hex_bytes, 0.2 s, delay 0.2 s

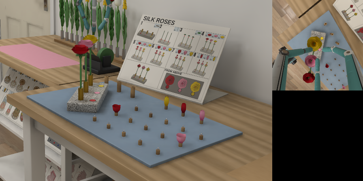R -136 256 1544, 0 100 0, 91 0 -43, 35, tips 0 -24 200, 21 12 200, -21 12 199. Base. Camera 515, 1 30 95, 100 -5 0

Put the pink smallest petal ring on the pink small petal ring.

6BFA0684F8007F27DBCBC800800800800800800800800800800800800
